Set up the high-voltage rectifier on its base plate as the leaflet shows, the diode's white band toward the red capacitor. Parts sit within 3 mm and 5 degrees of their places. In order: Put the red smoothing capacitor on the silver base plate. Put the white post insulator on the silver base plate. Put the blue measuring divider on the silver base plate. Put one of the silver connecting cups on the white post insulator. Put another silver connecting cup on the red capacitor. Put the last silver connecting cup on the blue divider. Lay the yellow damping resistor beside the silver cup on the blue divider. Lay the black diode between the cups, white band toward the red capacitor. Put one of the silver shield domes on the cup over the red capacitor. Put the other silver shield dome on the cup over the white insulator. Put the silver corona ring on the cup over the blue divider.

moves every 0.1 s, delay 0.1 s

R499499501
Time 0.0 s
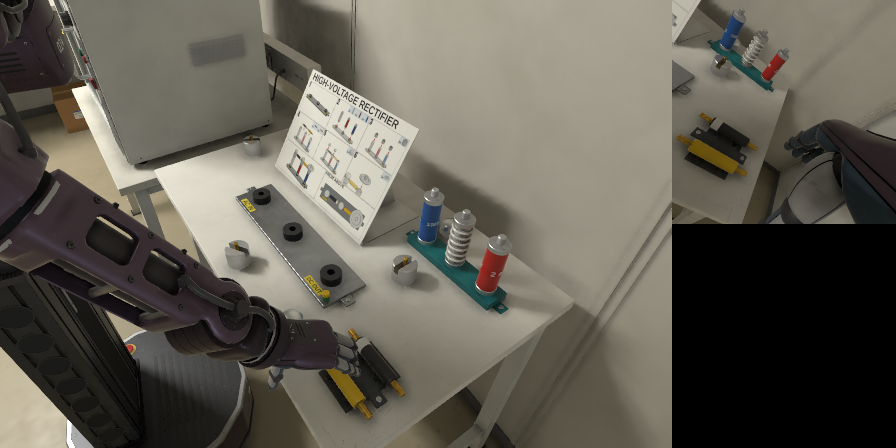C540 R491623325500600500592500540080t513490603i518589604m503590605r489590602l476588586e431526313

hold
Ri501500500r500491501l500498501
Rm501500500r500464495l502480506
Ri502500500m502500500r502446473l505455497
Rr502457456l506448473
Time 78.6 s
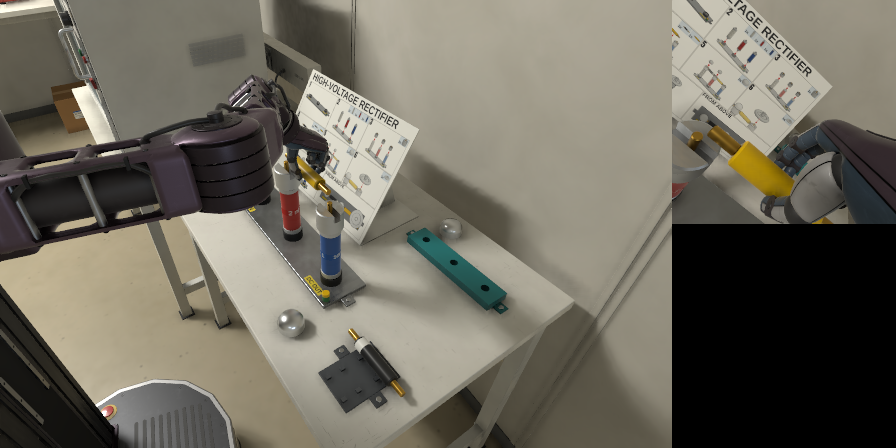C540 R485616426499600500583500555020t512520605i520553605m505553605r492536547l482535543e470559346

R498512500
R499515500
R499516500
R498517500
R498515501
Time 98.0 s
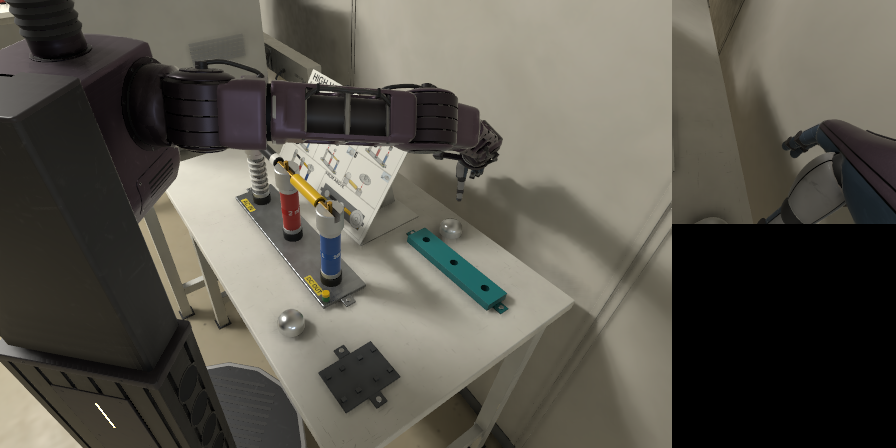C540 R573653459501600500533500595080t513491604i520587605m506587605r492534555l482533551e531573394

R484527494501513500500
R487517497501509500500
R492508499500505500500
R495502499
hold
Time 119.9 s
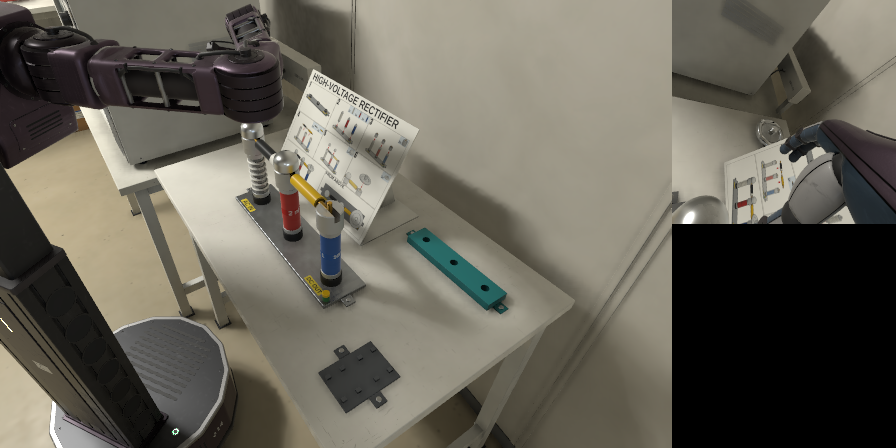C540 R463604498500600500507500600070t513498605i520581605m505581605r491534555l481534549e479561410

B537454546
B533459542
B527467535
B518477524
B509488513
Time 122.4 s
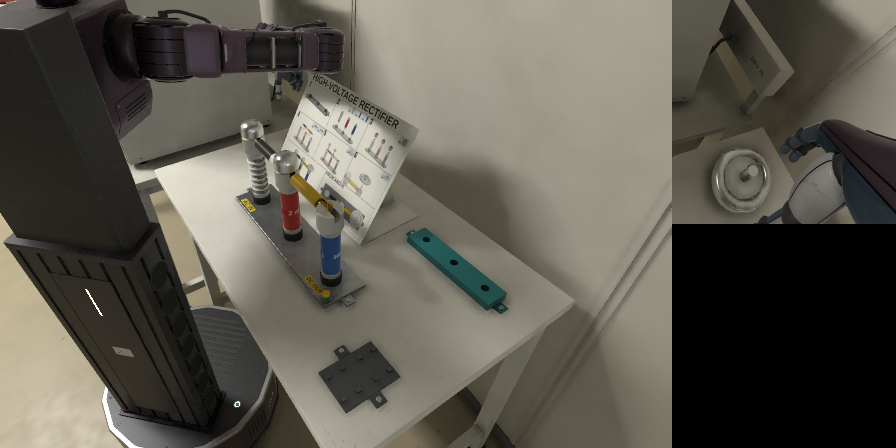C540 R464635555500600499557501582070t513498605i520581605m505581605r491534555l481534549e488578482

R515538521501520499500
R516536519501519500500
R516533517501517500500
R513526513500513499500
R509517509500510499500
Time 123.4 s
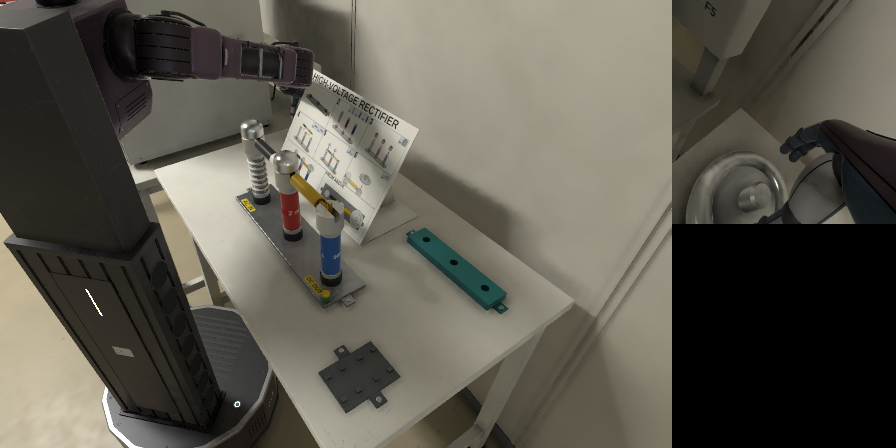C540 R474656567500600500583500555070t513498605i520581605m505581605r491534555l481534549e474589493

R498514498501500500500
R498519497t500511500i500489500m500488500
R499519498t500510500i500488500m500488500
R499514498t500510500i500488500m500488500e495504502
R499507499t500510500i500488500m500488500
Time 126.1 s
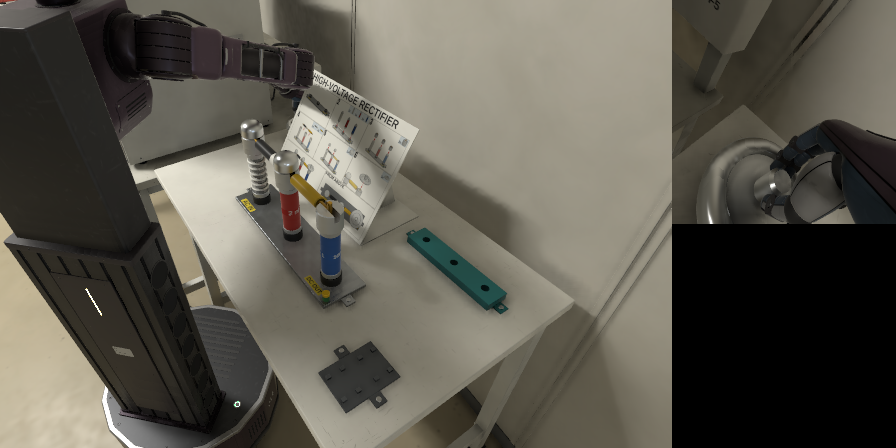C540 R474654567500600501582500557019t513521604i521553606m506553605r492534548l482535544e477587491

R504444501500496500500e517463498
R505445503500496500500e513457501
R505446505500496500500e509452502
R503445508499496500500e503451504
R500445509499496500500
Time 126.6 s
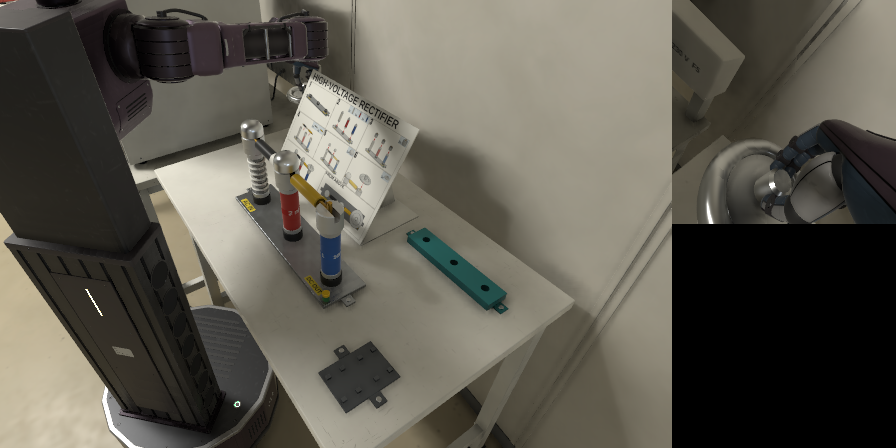C540 R476627568500600501578499562019t513521604i521553606m506553605r492534548l482535544e483566491

R497446506500496500500
R495447500500496500500e498451497
R499450489500496500500e502445489
R505453479500497499500e509456478
R509463470500496500500e517475470
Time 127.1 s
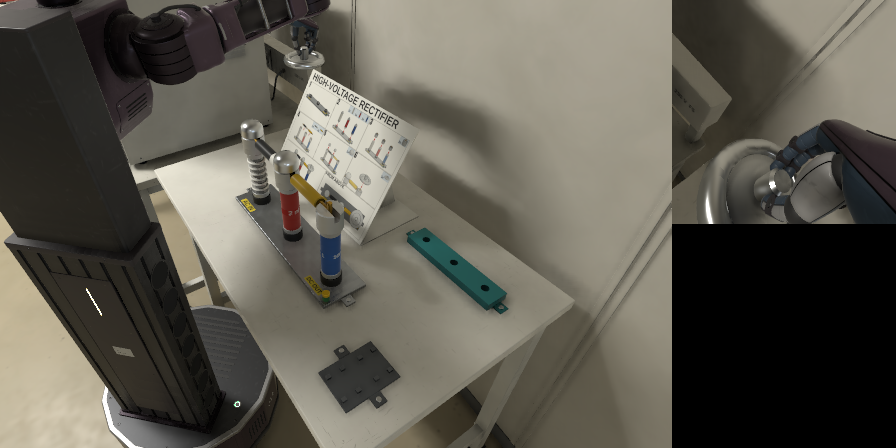C540 R476599567500600501573499568019t513522604i521553606m506553605r492534548l482535544e485545487

R513471467t503514496i498492497r500501499l500501499e518480466
R513480471499498500500e514485471
R509487479499499500500e510492479
R504493489
hold
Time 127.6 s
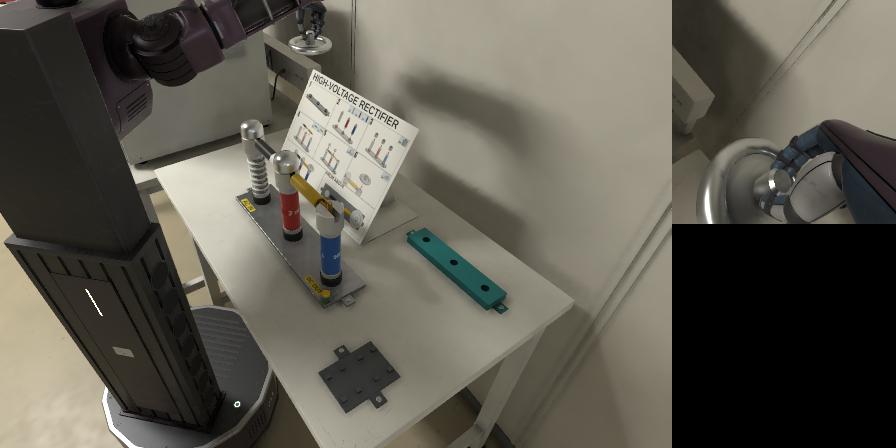C540 R482590555500600501571500571019t514521604i520554605m506553605r492535547l482536543e491538475

hold
hold
Rt500514496r500501500 B498501497
B492502487
B483504472
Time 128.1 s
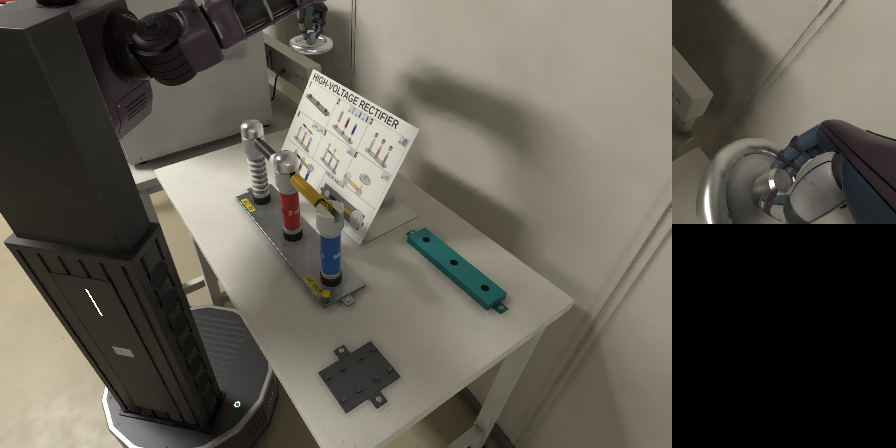C540 R483591553500600500572500569019t514521604i520553605m506553605r492536547l482536543e491538472

B475507458
B467510446
B461512436
B457513429
B456514426
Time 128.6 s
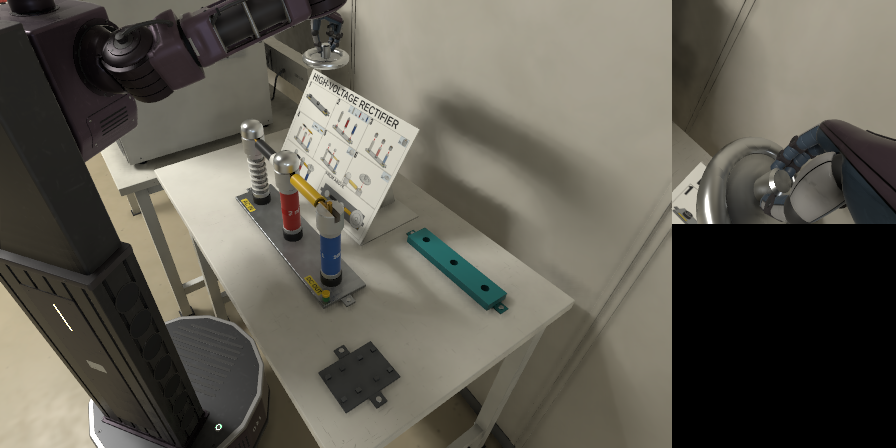C540 R495590518500600500583500556019t514521604i520553605m506553605r492536547l482536543e488538433

B455514425
B458513428
B461512435
B466510444
B472508454
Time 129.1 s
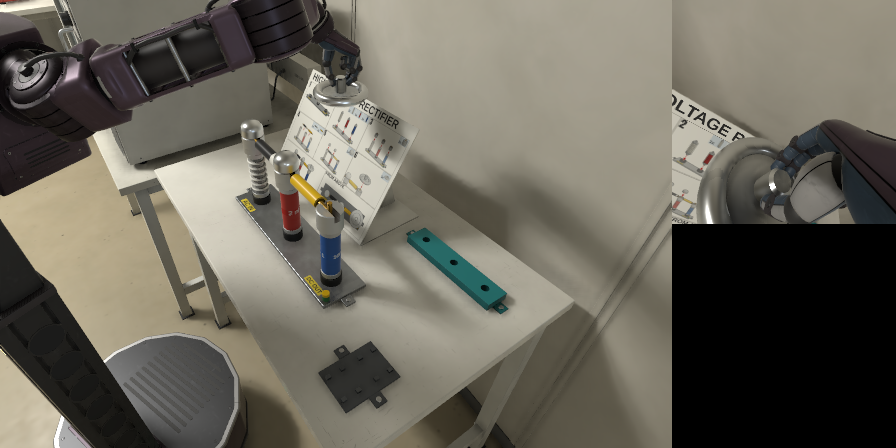C540 R502590466500600501595500532019t513521604i520553605m506553605r492536547l482536543e474538388

B481506467
B490503482
hold
hold
hold
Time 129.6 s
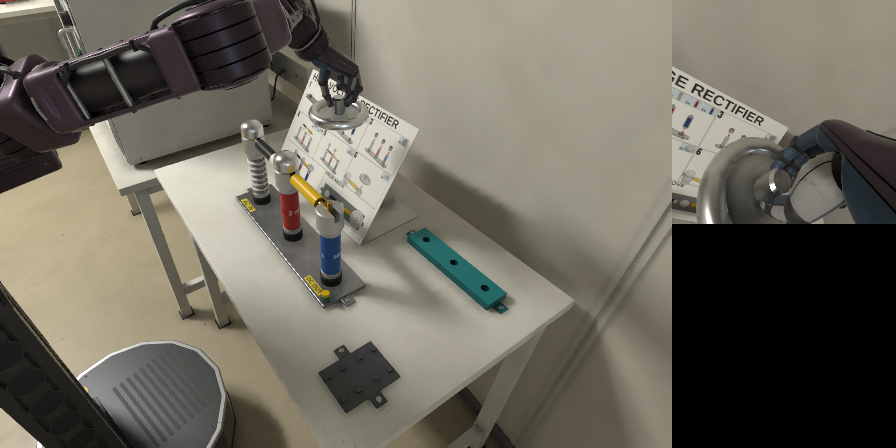C540 R502590450500600500597500524019t513521604i520553605m506553605r492536547l482536543e468538377

hold
hold
hold
hold
hold
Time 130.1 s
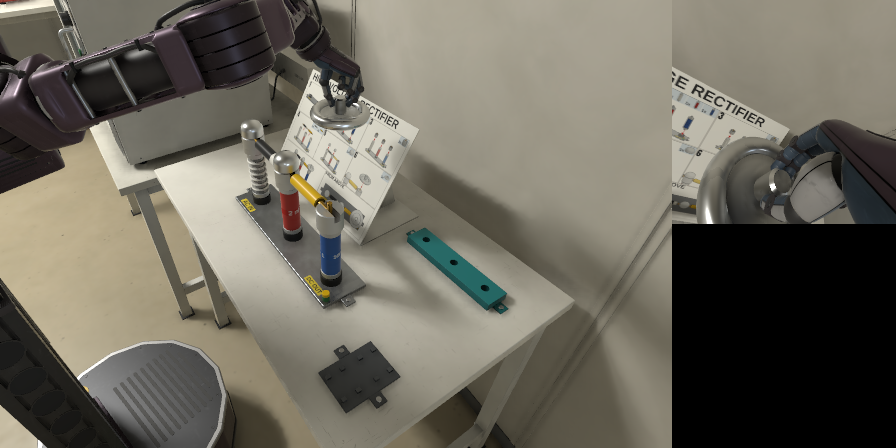C540 R501590450500600500597500525019t513521604i520553605m506553605r492536547l482536543e468538377

R507506496500496500500
R517514491500491500500
R527522483500486500500
R530524476500484500500
R525521467500483500500
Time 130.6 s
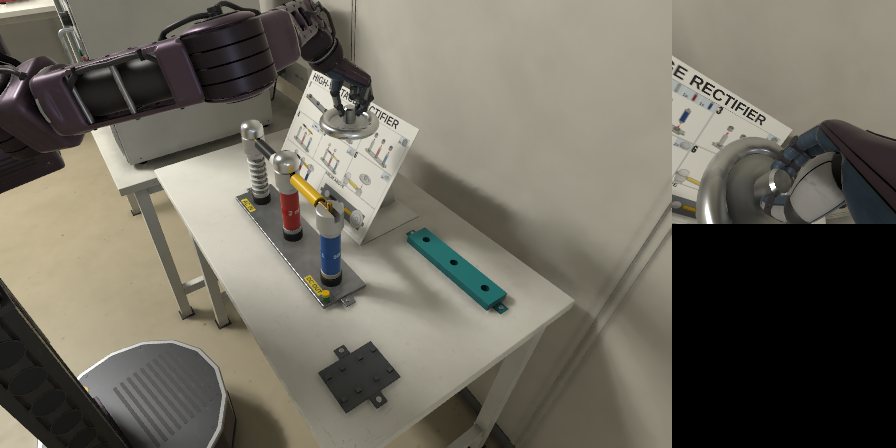C540 R510597446500600500593500538019t513521604i520553605m506553605r492536547l482536543e469545371

R515514460500483499500t500514497m499494498
R502505452501482499500
R491500448501481500500
R483499449500481500500
R478501455500483500500
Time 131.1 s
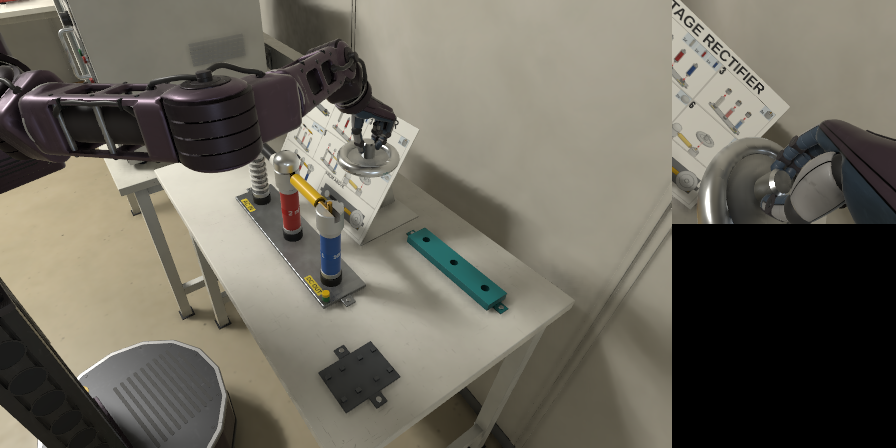C540 R513602424500600501576500565019t513521605i520553605m505553605r492536547l482536543e464555346

R478502465500488500500
R483503477500493500500
R490502489499497501500
R495500497499499501500
hold
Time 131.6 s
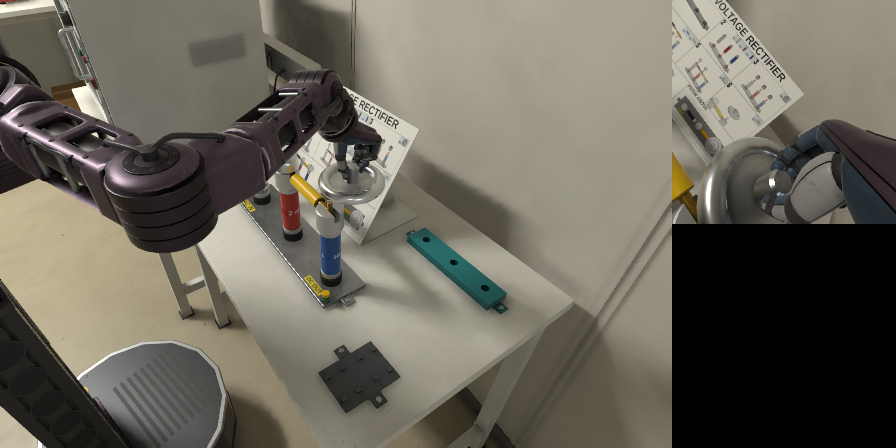C540 R506604410500600500565499576019t512521605i520553605m505553605r492536547l482536543e457561334

hold
R499499500
hold
hold
R499500501
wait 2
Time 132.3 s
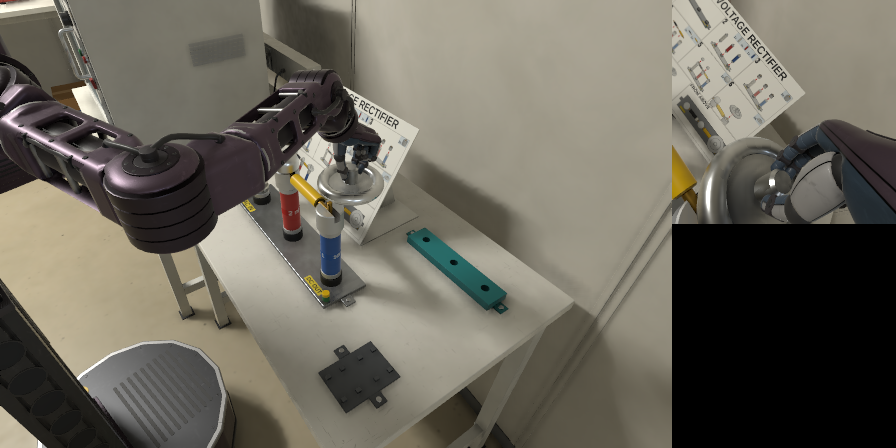C540 R506604410500600500566500575019t512521605i520553605m505553605r492536547l482536543e457560335

R499499500
hold
hold
R490500499
R480502497
R474502495
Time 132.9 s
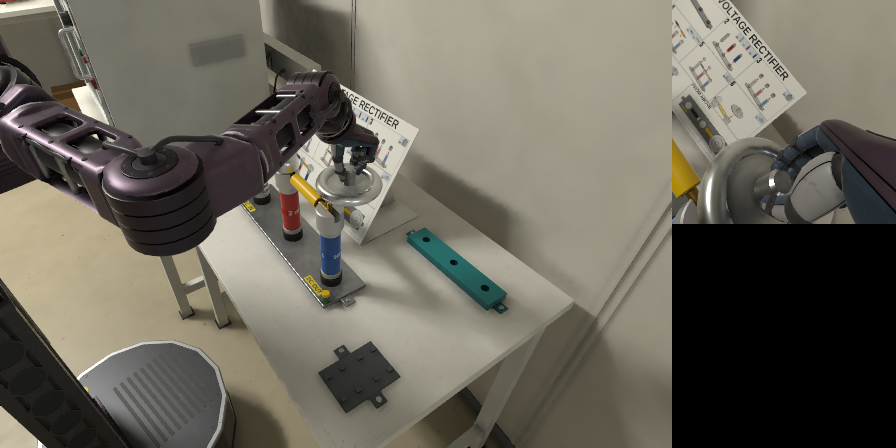C540 R501605409500600500566500575019t512521605i520553605m505553605r492536547l482536543e456562333

R476502496
R484503498
R493504500
R498505501
R500505500
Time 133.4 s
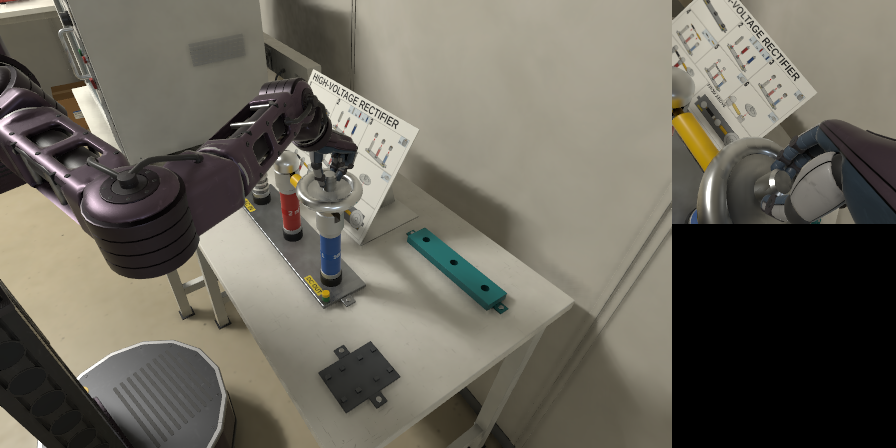C540 R496607408500600500566500575019t512521605i520553605m505553605r492536547l482536543e453564329

R499504500
R499503501
R499504501
R499506501
R499509500
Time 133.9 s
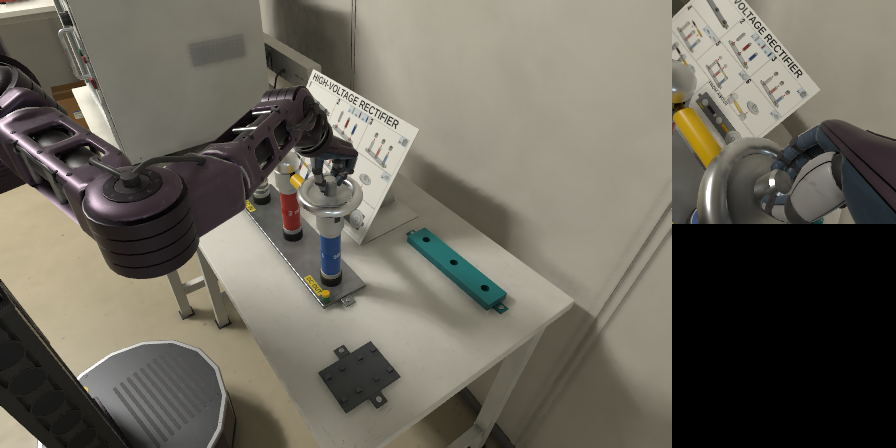C540 R496610408500600500566500575019t512521605i520553605m505553605r492536547l482536543e453564329

R498510500
R499507501
hold
hold
R499499500
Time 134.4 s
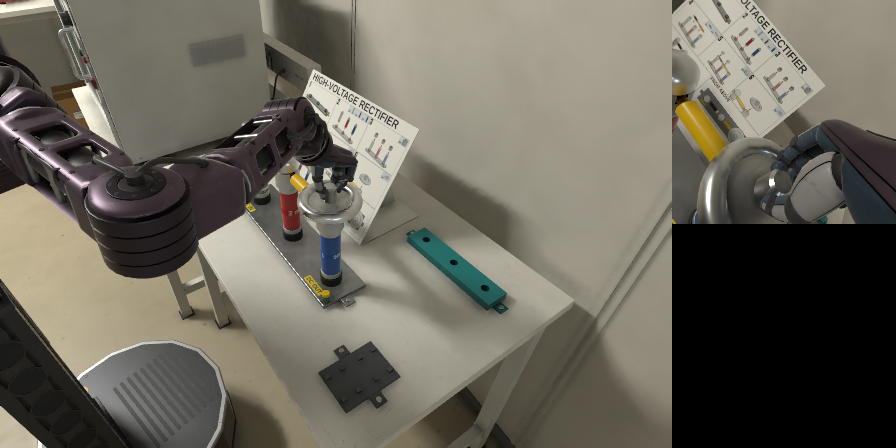C540 R496613408500600500566500576019t513521605i520553605m505553605r492536547l482536543e453564330

hold
R499500500t501507498i500496499m500497499
R499501501t500499500i500499500m500499500
R499495501t500498500i500502500m500502500
R499485500t500496500i500504500m500505500
R497477498t500491500i500511500m500513500r500500501l500500501
R494476495t500480500i500522500m500523500r500499504l500498504
R488474489t500481500i500523500m500522500r500499503l500499503
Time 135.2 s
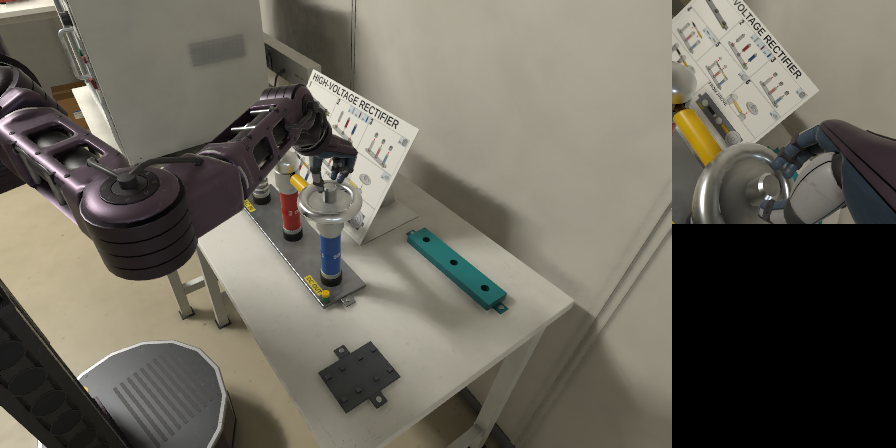C540 R495605407500600500566500575052t512506605i520570606m505571606r492535549l481534545e452564328

R481471480r500498505l501498504e484513485
R475469473t500495499r500500503l500500502
R472470470r499501503
R474474473r500500502l500500501e478504482
R480480480r500499502l500500501e483499486
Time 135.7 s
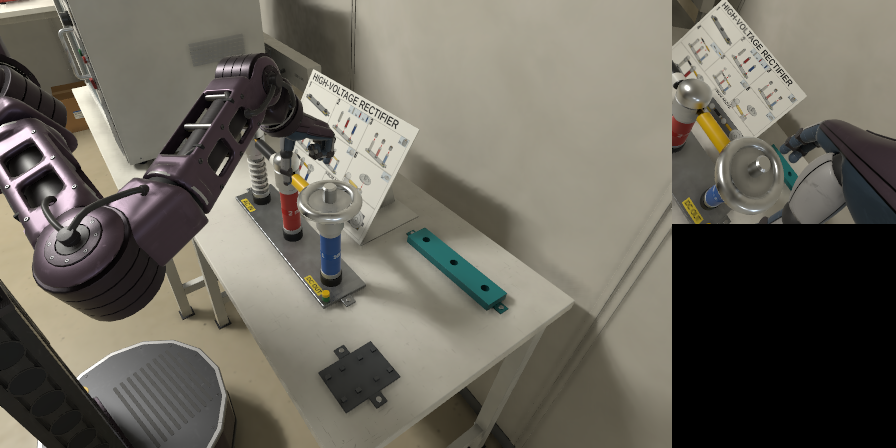C540 R484591395501600501566499575070t512498604i520581605m505580606r491535554l481534548e442570320

R487486488e489495491
Rl500500501e496498497
R498498500l501499502
hold
hold
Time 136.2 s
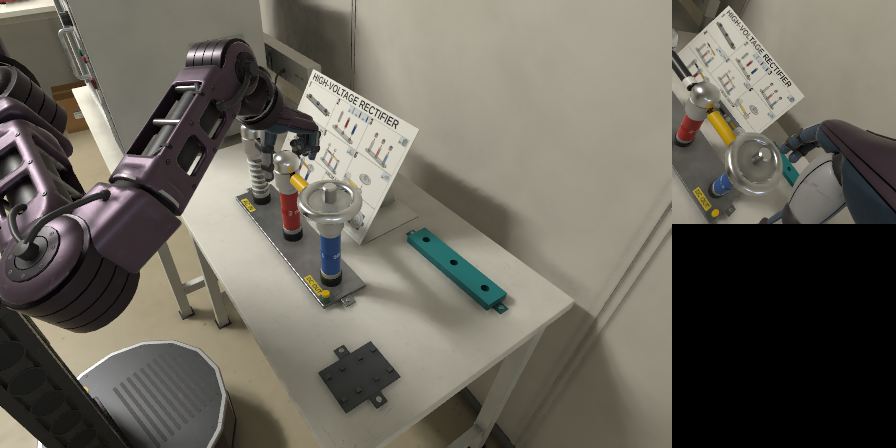C540 R481588391500600500566500575070t512498604i520581605m505580606r492534555l482533550e440569317

hold
hold
R500500502
hold
R500500502
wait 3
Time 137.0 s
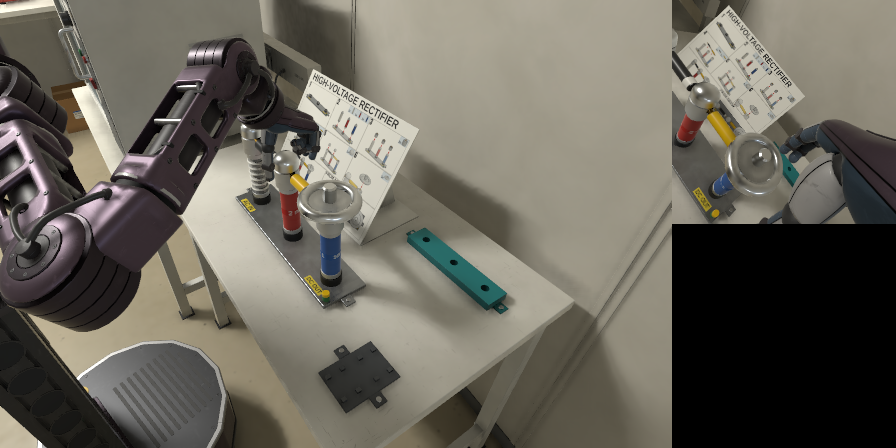C540 R481588392500600500566500575070t512498604i520581605m505580606r492534555l482533550e440569318

hold
hold
hold
hold
hold
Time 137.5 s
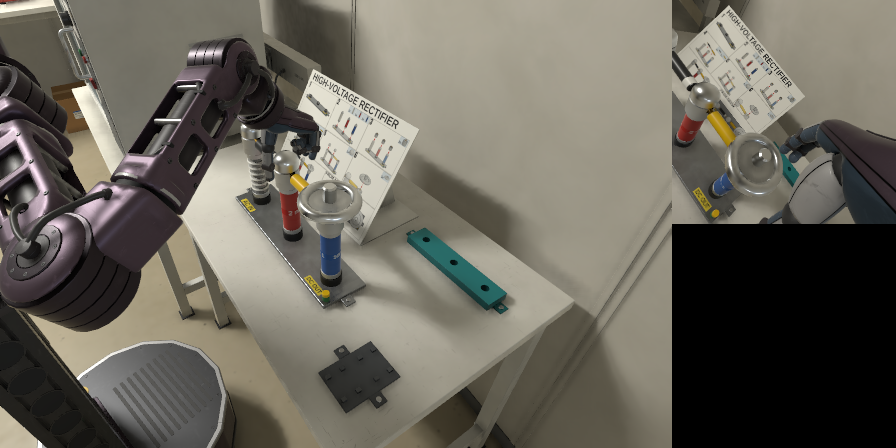C540 R481588392500600500566500575070t512498604i520581605m505580606r492534555l482533550e440569318

done
